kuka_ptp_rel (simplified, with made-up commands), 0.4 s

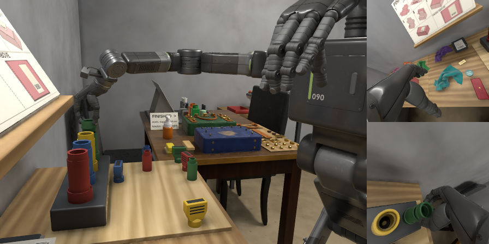R joints 93 57 -94 64 57 -75 72, 578 -557 217, 0 0 -100, 50 -87 0, 40, tips 15 18 124, 25 73 125, 7 74 125, -10 42 56, -22 42 51. L joints 99 42 -64 110 71 -102 61, 468 160 406, 0 0 -100, -100 0 0, 96, tips 15 12 123, 21 -106 124, 4 -106 125, -13 -107 122, -28 -104 102. Torso joints 335. Base. Camera 821 406 434, -54 -81 -22, -84 55 2

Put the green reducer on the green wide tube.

R: PTP_REL {A1 -0.59, A2 -0.46, A3 -0.66, A4 -0.77, A5 0.17, A6 1.06, A7 0.35}
R: GRIP(24.9)
L: PTP_REL {A1 -0.45, A2 0.16, A3 -0.19, A4 0.27, A5 -0.29, A6 0.33, A7 0.12}
SET_torso({t1 3.3})
